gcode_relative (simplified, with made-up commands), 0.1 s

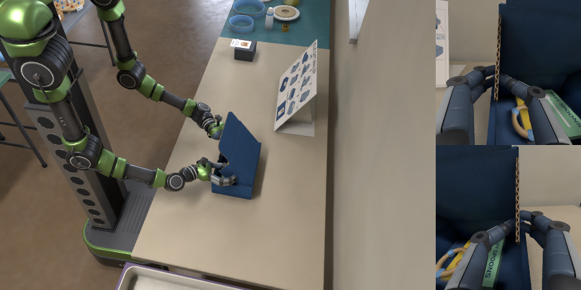R 577 -90 123, 100 7 -4, 8 -100 0, 0, tips 0 9 139, 12 25 145, -12 25 146. L 590 101 125, 98 -19 -4, -19 -98 -1, 0, tips 0 -10 138, 12 -25 145, -12 -26 146. Base. Camera 672 -910 1243, -12 64 -75, 99 17 -1

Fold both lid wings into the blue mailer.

T1 M100 (thumb) 0.0 -3.1 1.6
T1 M100 (index) 0.0 3.7 0.6
T1 M100 (middle) 0.0 3.7 0.6
